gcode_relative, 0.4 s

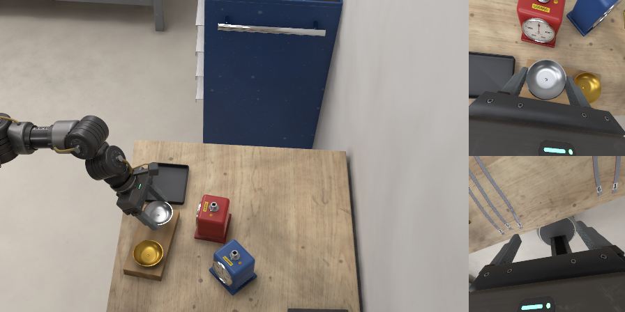R 456 33 169, 0 0 -100, 0 -100 0, 110. L 415 620 77, 57 0 -82, 0 -100 0, 73. Camera 727 -286 1508, -9 62 -78, 98 19 4

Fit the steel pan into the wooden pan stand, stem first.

T2 G91 G1 X-0.9 Y1.0 Z-5.6 A0.0 B0.0 C0.0 S63.9
